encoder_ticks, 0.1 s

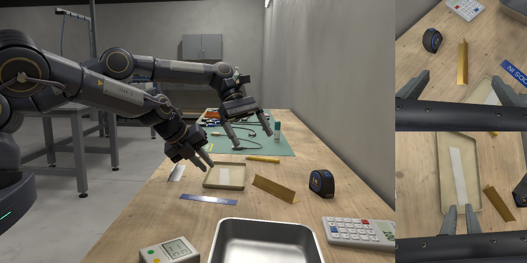R joints -40 81 9 46 -49 31 -24, 602 315 70, 53 40 -75, 82 -4 57, 14. L joints 22 61 -1 27 22 71 93, 730 375 140, 46 -46 -76, -80 -58 -14, 109. Torso joints 533. Camera 696 -482 343, -14 97 -22, 99 15 0
1588,2968,2149,2574,1493,2402,1776,14,2295,2741,2036,2353,2294,2851,3101,109,533

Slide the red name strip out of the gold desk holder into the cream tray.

1625,2908,2227,2589,1553,2497,1699,53,2302,2737,2037,2343,2295,2866,3099,110,533
